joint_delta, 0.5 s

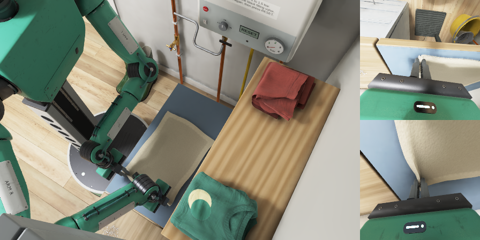R joints 67 45 -106 97 53 -54 80, 564 -243 916, 23 3 -97, 20 98 8, 6. L joints 38 -8 -94 87 16 -94 81, 366 -200 917, 39 0 -92, 22 97 9, 6. Torso joints 865. Base. Camera 761 -375 2142, -20 35 -91, 92 38 -6

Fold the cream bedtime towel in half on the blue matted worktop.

R536487508535515420515501 L518533529585522472506501 T501 B500500501
